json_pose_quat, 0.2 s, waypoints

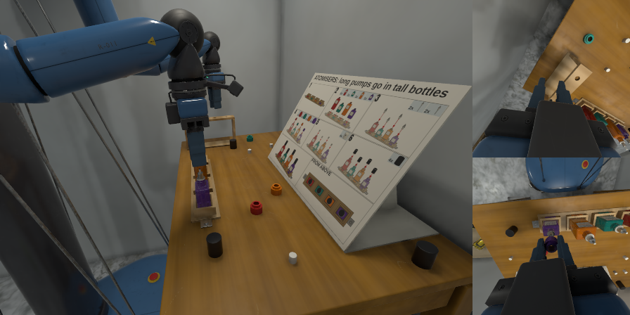R 330 -123 134, 0 0 -100, -10 99 0, 25. L 416 356 152, 0 0 -100, 39 -92 0, 26. Base. Camera 341 -562 315, 14 91 -40, 98 -18 -5
{"right": {"position": [0.330, -0.123, 0.134], "rotation": [0.000, 0.051, -0.999, 0.000], "gripper": 0.025}, "left": {"position": [0.416, 0.356, 0.152], "rotation": [0.001, 0.980, 0.199, 0.001], "gripper": 0.026}, "base": [0.000, 0.000, 0.000]}

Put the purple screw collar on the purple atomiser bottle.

{"right": {"position": [0.330, -0.124, 0.125], "gripper": 0.001}, "left": {"position": [0.416, 0.357, 0.152]}}
